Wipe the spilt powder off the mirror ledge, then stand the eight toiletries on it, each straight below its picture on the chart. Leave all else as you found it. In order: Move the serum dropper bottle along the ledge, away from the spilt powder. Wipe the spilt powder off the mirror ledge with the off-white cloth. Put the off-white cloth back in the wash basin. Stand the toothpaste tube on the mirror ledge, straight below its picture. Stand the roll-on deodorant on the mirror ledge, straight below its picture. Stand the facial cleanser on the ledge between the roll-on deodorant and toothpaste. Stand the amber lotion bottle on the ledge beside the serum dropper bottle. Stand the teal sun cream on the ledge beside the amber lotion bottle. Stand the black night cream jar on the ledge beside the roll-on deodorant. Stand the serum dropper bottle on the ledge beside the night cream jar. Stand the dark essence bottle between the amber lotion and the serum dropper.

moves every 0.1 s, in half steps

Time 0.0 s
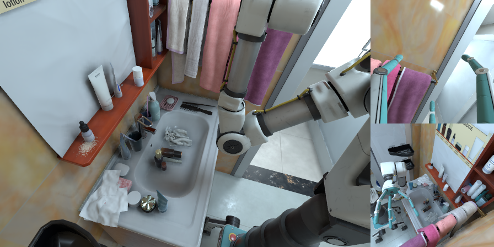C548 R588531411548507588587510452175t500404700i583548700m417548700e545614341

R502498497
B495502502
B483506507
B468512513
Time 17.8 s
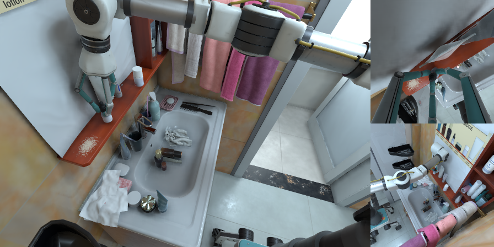C548 R443604354482598497598518513014t500489699i513508699m488508699e545543362

R502512497
Rt500503499i484496494m516496494
Rt500501499i494498498m506499498
Rt500499500i501500500m499500500
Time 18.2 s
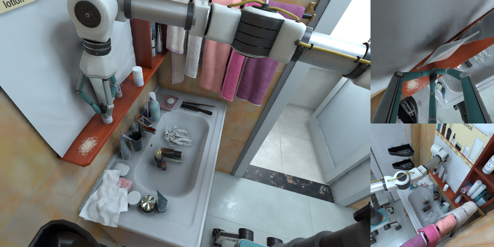C548 R443606354482598497598518513015t500489698i513508699m487508699e545544363

Rt500498500i501500500m499501500
R502498497t500498500i502501500m498501500
Rt500497500i502501500m498501500
Rt500493500i505503500m495503500
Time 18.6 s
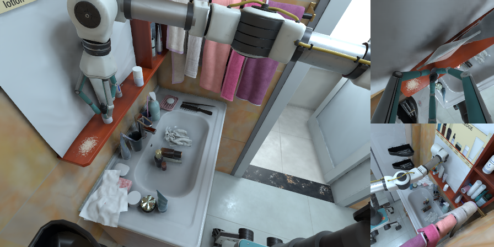C548 R443606354482598497598518513022t500486699i516509699m484509699e545544362

Rt500491501i506503500m494503500
Rt500493501i503502500m496502500
hold
Rt500498500
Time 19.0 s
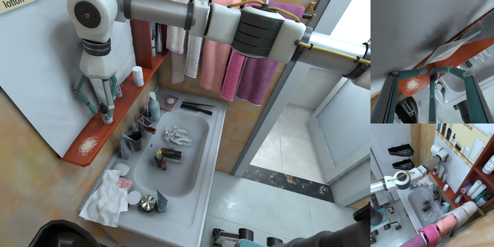C548 R443606354482598497598518513034t500478699i521512699m480512699e545544363

hold
R502496497
R504494498t500498500
hold
R504492498
hold
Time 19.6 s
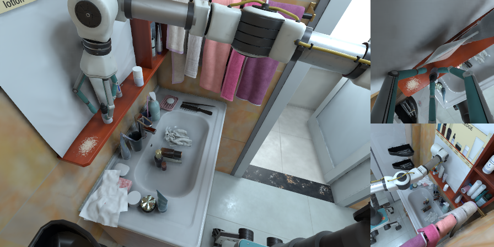C548 R443606354482598497597518513035t500476699i521512699m480512699e545544363

R502494497
R502494497
hold
hold
Rt500500501
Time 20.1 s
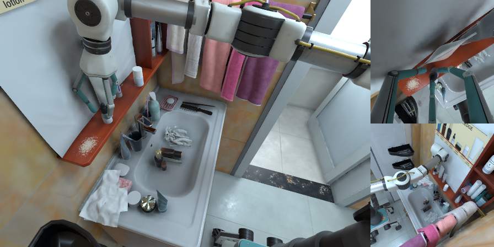C548 R443605354482598497597518513035t500476699i521512699m480512699e545543363

hold
R502496497500500497500
hold
hold
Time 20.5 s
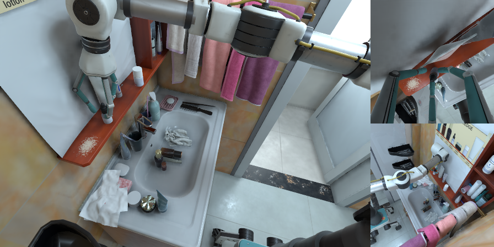C548 R443605354483598497598517513035t500476700i521512699m480512699e545543362

R502498497500500500500t500500499
R504494498
R508472499t500499499
R513444499t500498500
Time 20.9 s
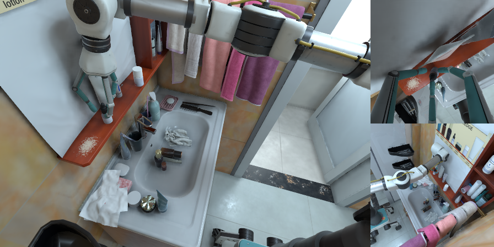C548 R443603354483598497598518513034t500477699i521512699m480512699e545543362

R517428500
R522428501t500496500i503501500m497502500
R528446506503498500500t500492500i508504500m492504500
R539466518503496500500t500491500i509505500m491505500
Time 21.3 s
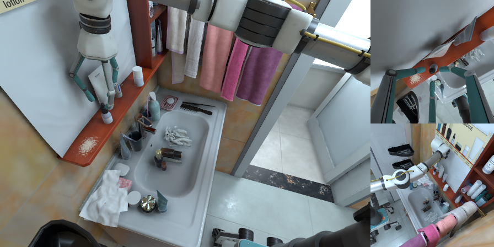C548 R446594355483598497598518513043t500471699i524514699m476514700e547538365

R560500537509488502500m494503500
R580530554516482502500
R594560564520474503500
R597582567523472502500
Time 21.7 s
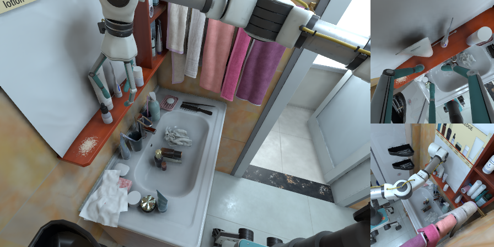C548 R456597362481598503596517522056t500466699i530517699m470517700e556540379

R593598563524470501500
R587608557524470501500
R581616552526468499500
R576622548524468498500
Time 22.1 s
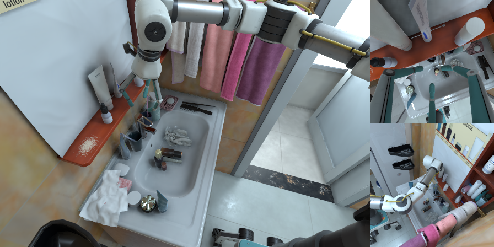C548 R471615374479597514590513542056t500466699i530517699m470517700e569548393

R571626545527468497500
R567630544527470497500
R562634541527470497500
R559636541526470495500
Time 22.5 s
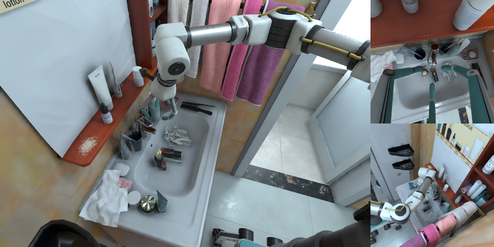C548 R481636382477594524582505557056t500466699i530517699m470517700e578555399

R556636541526470495500e533540516
R554636542526472495500
R554636542525472493500
R552636543525474493500
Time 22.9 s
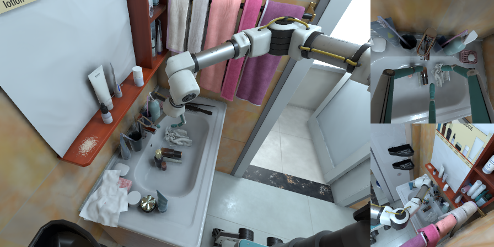C548 R489657389476591533572493569056t500466699i530517699m470517700e582561401

R553636546523476492500
R552636548522476494500
R551634549522478494500
R549632551519480494500
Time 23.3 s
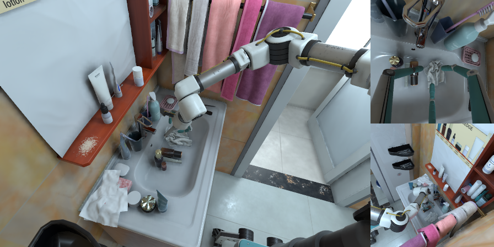C548 R495676397475588540563483576056t500466699i530517699m470517700e585569401

R548626550516484495500
R543616546514486495500
R534596538512490497500e499540484
R527572527508492499500
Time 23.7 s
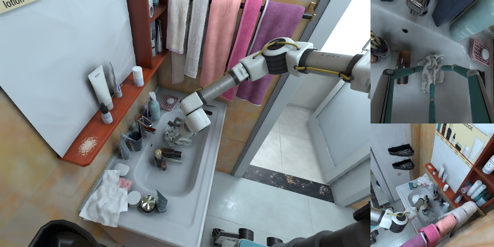C548 R503697405474585546556475579056t500466699i530517699m470517700e586577399

R517544515
hold
hold
hold
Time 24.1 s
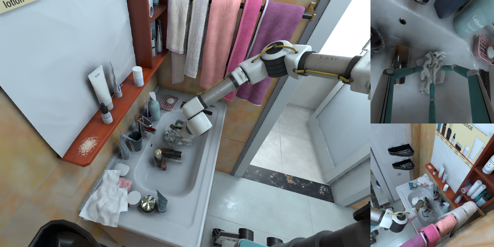C548 R504701407474585546555474579056t500466699i530517699m470517700e585579398

hold
R493522512
R484546525
R478566536
R474570538
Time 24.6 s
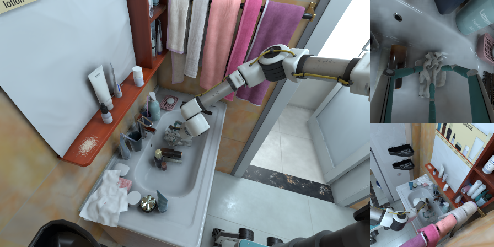C548 R502705409474585546555474579056t500466699i530517699m470517700e583582395

R480564535
R484552528
R491532518
hold
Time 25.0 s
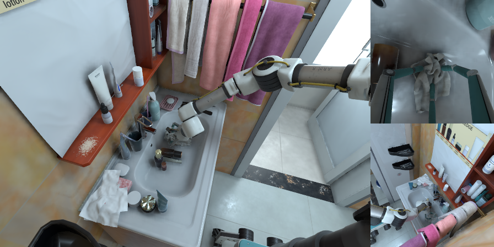C548 R499716415474585546555474579055t500466699i530517699m472517699e580589389

R500504503
Rt500502500i498499500m500498501
Rt500505500i496498500m502497501
Ri496498500m502497501
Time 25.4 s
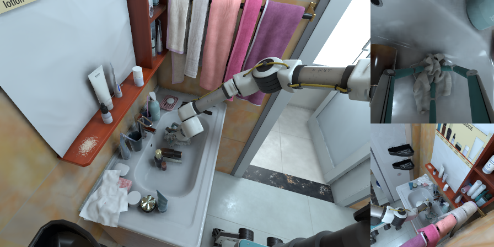C548 R499716416474585546555474579050t500468699i528516700m476516699e579589388

Rt500505500i496498500m502497501
Rt500504500i496498500m502497501
Rt500504500i496498500m502497501
Rt500504500i496497500m502496501
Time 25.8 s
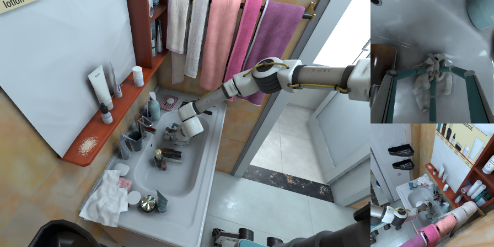C548 R499716416474585546555474579038t500474699i523514699m481513699e579589388

Rt500504500i496497500m502496500
Rt500504500i496498500m503496500
Rt500504500i496498500m503497500
Rt500504500i496498500
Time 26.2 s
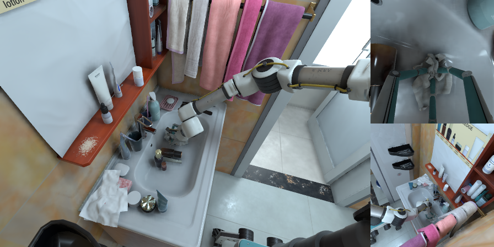C548 R499717416474585546555474579027t500479699i519511700m486510699e579589388

Rt500504500i496498500m503497501
Rt500505500i495498500
Rt500505500i495498500m503497500
Rt500505500i495497500m504496500
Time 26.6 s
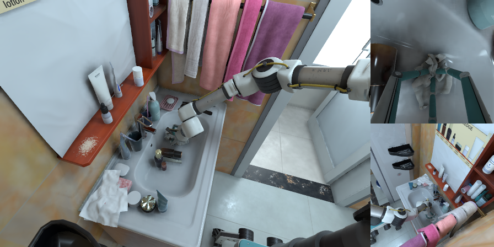C548 R499717416474585546555474579018t500484700i514508700m489508700e579589389

Rt500505500i495497500m504496500
Rt500506500i495497500m505496500
Rt500506499i494496499m506495499
Rt500507499i493496499m506494499
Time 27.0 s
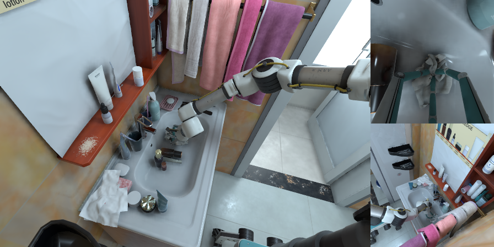C548 R499717416474585546555474579012t500487701i512507701m491507701e579589389

Rt500503499i493495499m507494499
Rt500506498i493496497m506495497
Rt500512496i486491494m513491494
Rt500518494i480488491m519487491
Rt500518493i479487490m521486490
hold
R501498498
R501500498
hold
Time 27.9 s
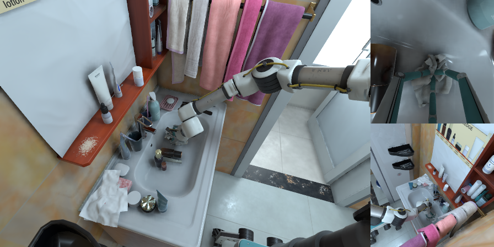C548 R499717416474585546555474579008t500489700i510506700m493506701e579590388

hold
R502500497
hold
R502502497
hold
R501502498
hold
R501502498
R502504497
hold
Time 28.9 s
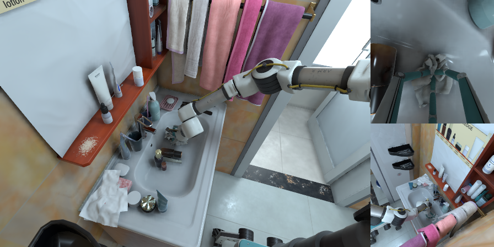C548 R499717416474585546555474579008t500489700i510506700m493506700e579590388

hold
R501504498
hold
R501506498
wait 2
R504506498
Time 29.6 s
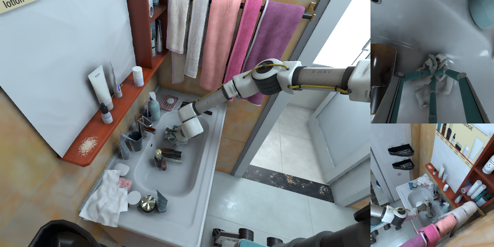C548 R498717416474585547555474579008t500489700i510506700m494506700e579590388

hold
Rm519486491
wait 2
R504486495
R505466494
R505448489
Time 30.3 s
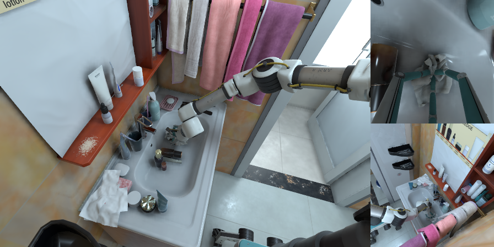C548 R499715416474585546555474579008t500489700i510506700m493506700e580589389

R506434485
R508430479
R509424472
R511412458497498500500
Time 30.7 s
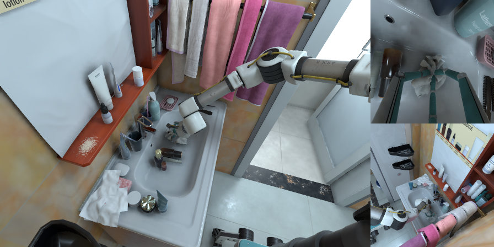C548 R499707413474585546555474579008t500489700i510506700m494506700e582583394

R510394445493498502500
R509382430492498504500e531436542
R506376420491498506500e529436539
R504376414491496506500e522438531
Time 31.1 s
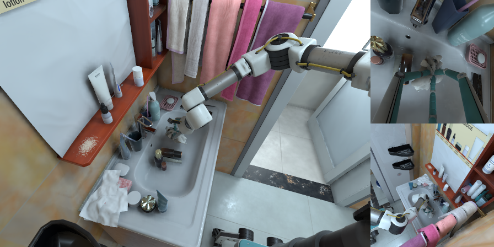C548 R500690404471586543554478581008t500489700i510506700m494506700e587574401

R499376410488496506500e521448525
R493378408488496506500e517454520
R489378407487496508500e511456515
R483380408487496508500
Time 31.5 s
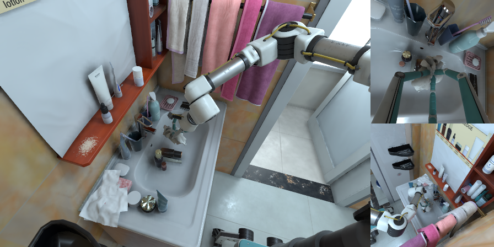C548 R499671390467587537553485583008t500489700i510506700m494506700e590566404

R479382407487496508500
R473384408486496509500
R469384408486496509500
R465384410486494509500
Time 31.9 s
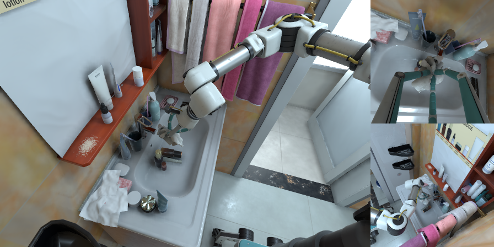C548 R495654375462588530552494585008t500489700i510505700m494506700e589560405

R462384410486494509500
R459386410486494509500
R456388411486496509500e469462488
R452388410485496511500
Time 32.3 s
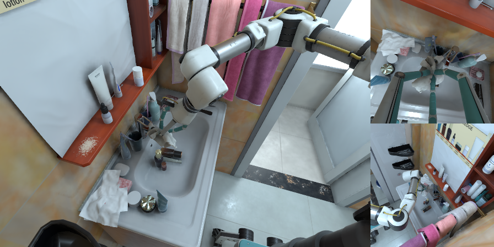C548 R487634360456587521549504587008t500489700i510505700m494506700e584555403

R447392409485494511500
R443394409486494509500
R440396409486494509500
R433402409487496511500
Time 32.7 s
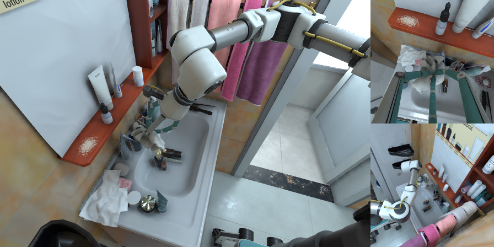C548 R477618345451586513547513587008t500489700i510505700m494506700e577549399

R427406407486496512500
R420414409486496512500
R412422411487494511500
R402432413487494511500
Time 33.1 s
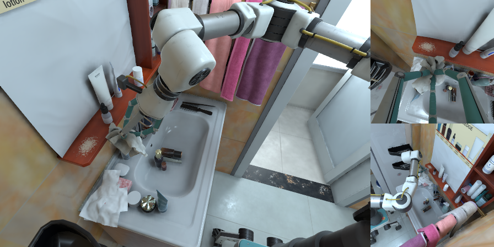C548 R464605331446584506544522587008t500489700i510505700m494506700e567546391

R393444419488496509500
R388460433490498507500
R391476450492498507500
R405488470
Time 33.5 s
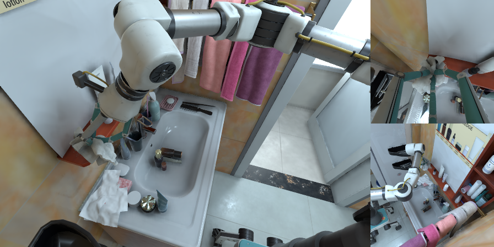C548 R446599321444583501542528587008t500489700i510505700m494506700e556545379

R428496487
R455500497
hold
hold
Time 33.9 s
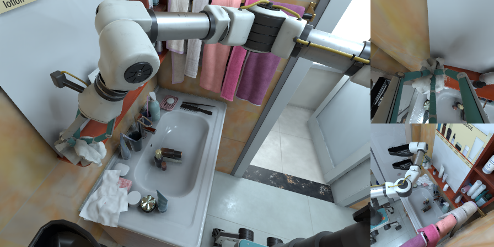C548 R438599321443582500541529587008t500489700i510505700m494506700e552546374

hold
hold
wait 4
R481514499
R462534502
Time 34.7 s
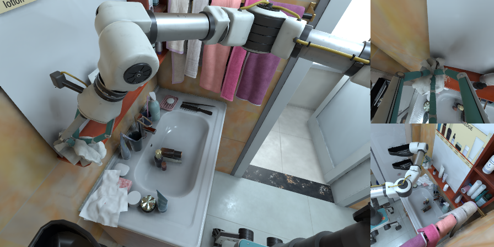C548 R438599321442582500541529587008t500489700i510505700m494506700e551546373

R453556503
R456568502
R470566503
R485558504
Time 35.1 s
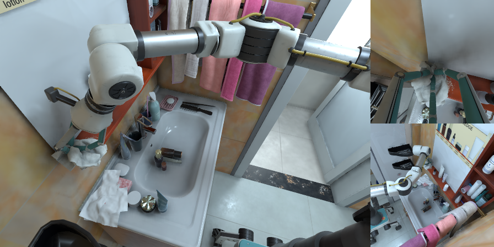C548 R431609322443582500541529587008t500488700i510505700m494506700e549551369

R498536516
R508520530500500500500
R517508557
R522506578
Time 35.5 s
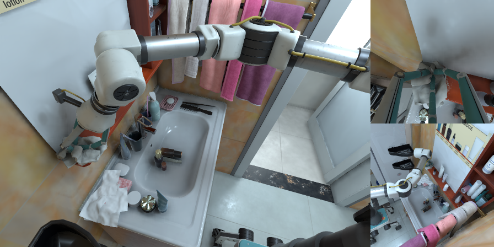C548 R431613325442582500541529587007t500488700i510504700m494504700e550553371

R524504582
R521504570
R512504531
R500506490
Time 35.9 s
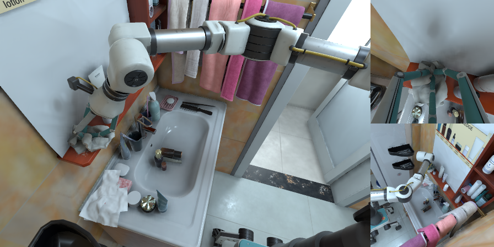C548 R434613336442582500541529587007t500487700i510504700m494504700e555554378

R488506449
R481504421
R481504414
R484504427
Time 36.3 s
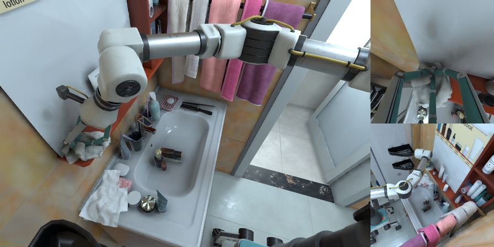C548 R431613328442582500541529587007t500488700i510504700m494505700e551553372

R494504464
R505504504
R516504546
R523504574
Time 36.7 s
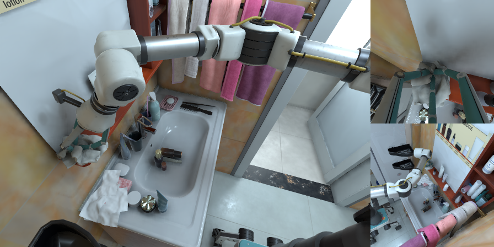C548 R431613327442582500541529587007t500487700i510504700m494504700e550553370

R525504581
R522500571
R524480545
R530456520
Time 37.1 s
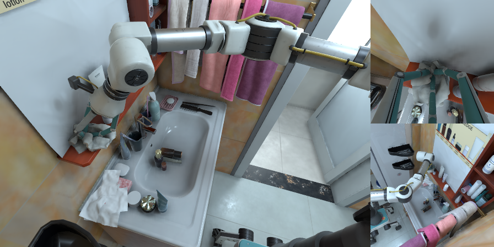C548 R435612337443582500541529587007t500488700i510504700m494505700e555554378

R551436498e529462539
R578424485e539456548
R603436484e552464561
R616456491
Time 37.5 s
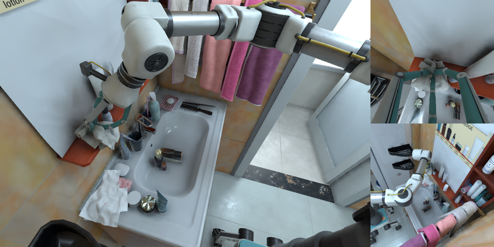C548 R446602336442582500541529587007t500488700i510504700m494505700e560548385

R616480501
R605496510
R585504516
R563508516
